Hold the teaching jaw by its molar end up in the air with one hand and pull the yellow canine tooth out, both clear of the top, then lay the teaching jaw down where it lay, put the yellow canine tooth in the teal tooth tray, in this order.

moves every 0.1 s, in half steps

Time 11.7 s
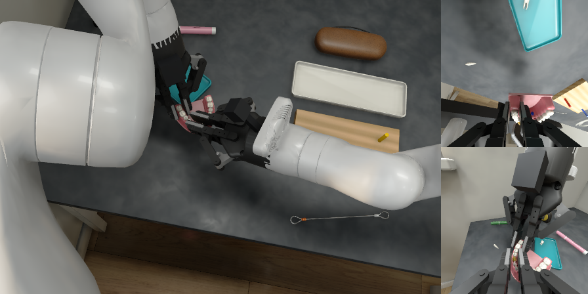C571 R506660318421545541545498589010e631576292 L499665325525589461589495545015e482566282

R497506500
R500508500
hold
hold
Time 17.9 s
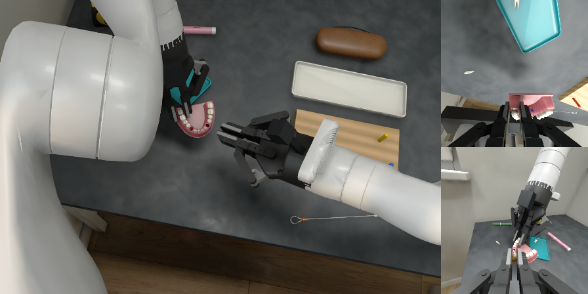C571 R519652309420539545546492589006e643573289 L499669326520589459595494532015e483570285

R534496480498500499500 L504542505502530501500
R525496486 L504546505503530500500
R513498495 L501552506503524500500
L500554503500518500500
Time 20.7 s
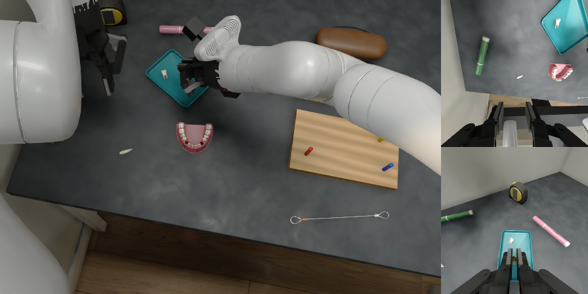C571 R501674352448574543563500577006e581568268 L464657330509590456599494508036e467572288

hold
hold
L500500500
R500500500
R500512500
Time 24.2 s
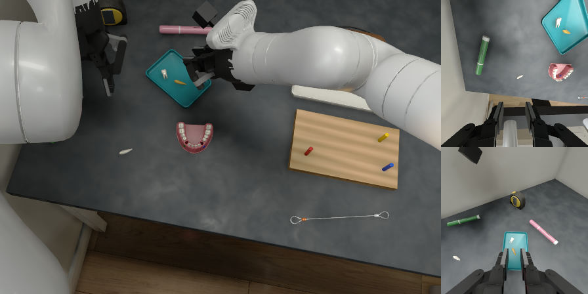C571 R505661349448574543564500577019e585559261 L464657330509589456599494508036e467572288

done
